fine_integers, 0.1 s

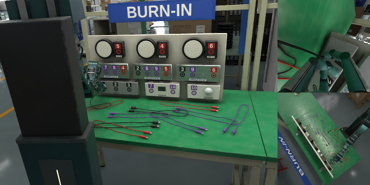R 679 47 65, 72 -3 -69, 66 -27 70, 14, tips 0 30 106, 6 4 146, -7 4 146. Base. Camera -820 -361 676, 92 9 -39, 7 -100 -7
67864,4678,6456,20121,14967,8253,1351,0,2974,10586,633,366,14581,-702,405,14605,0,0,0

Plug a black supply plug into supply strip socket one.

67739,4663,6528,20126,14977,8246,2085,0,2963,10553,-1167,-634,13130,1163,-675,13191,-11,0,2
